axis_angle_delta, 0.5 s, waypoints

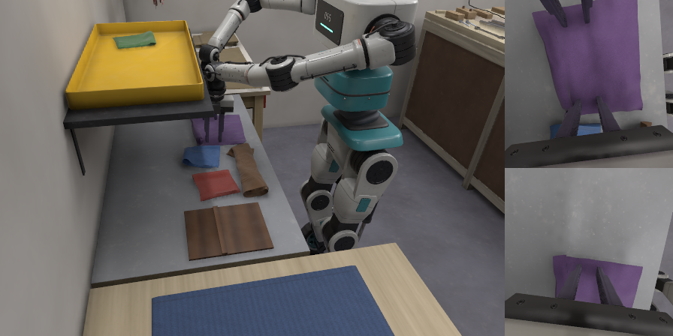R 489 -294 15, 4 0 -100, -100 8 -4, 36. L 500 -111 16, 7 -1 -100, -99 7 -7, 36. Base. Camera 657 1172 756, -19 -80 -56, -97 22 1

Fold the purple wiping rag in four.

right position: -1.3 -0.3 -0.3; rotation: 0.03 0.51 0.86 3.3; gripper: 3.6
left position: -2.0 -0.2 -0.3; rotation: 0.03 0.81 0.58 4.8; gripper: 3.6
base: 0.0 0.0 0.0
